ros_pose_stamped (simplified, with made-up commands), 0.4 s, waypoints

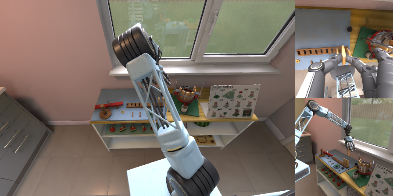R 773 -131 259, -4 -14 -99, -32 -94 15, 4, tips 0 -16 175, 30 97 176, 0 12 177, -30 103 173. Camera 18 181 918, 66 -19 -72, -28 -96 0
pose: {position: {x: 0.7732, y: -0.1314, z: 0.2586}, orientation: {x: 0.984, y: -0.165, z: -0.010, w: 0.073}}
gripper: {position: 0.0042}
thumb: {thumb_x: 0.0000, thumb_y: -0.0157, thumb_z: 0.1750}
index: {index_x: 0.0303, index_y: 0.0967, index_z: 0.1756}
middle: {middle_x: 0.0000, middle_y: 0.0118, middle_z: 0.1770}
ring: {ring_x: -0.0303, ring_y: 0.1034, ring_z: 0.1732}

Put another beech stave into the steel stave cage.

pose: {position: {x: 0.7976, y: -0.2212, z: 0.2863}, orientation: {x: 0.971, y: -0.232, z: -0.007, w: 0.058}}
gripper: {position: 0.0000}
thumb: {thumb_x: 0.0000, thumb_y: -0.0031, thumb_z: 0.1697}
index: {index_x: 0.0303, index_y: 0.0942, index_z: 0.1768}
middle: {middle_x: 0.0000, middle_y: -0.0067, middle_z: 0.1682}
ring: {ring_x: -0.0303, ring_y: 0.1079, ring_z: 0.1701}
